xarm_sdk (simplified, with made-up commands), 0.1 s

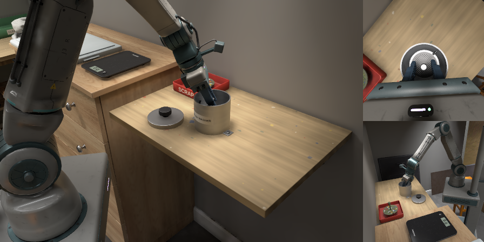R 480 283 79, 42 -7 -91, -16 -99 0, 38. Base. Camera 316 -531 525, 7 85 -52, 99 -12 -5
arm.set_servo_cartesian([480.0, 283.1, 79.2, 179.8, -24.9, -8.8])
arm.set_gripper_position(290)
base.move(0.0, 0.0, 0.0)

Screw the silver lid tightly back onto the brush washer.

arm.set_servo_cartesian([476.5, 283.8, 87.1, 179.0, -24.8, -7.5])
